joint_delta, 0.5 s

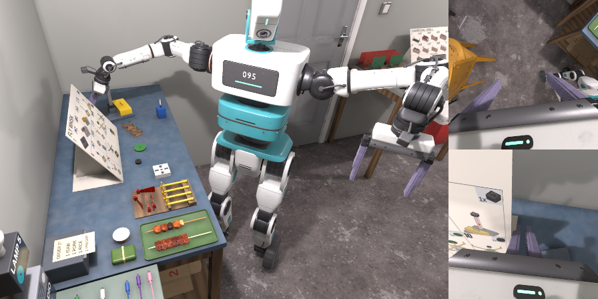R joints 104 129 -111 87 -103 49 8, 182 -794 111, 36 -37 -86, -72 -69 0, 13. L joints 6 109 6 104 111 -96 16, 351 472 325, 0 0 -100, 0 -100 0, 128. Torso joints 396. Base. Camera 1078 310 871, -74 -31 -60, -42 91 5

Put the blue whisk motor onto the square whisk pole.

R491480487595416512649501 L498503503497503499499500 T498 B500500500
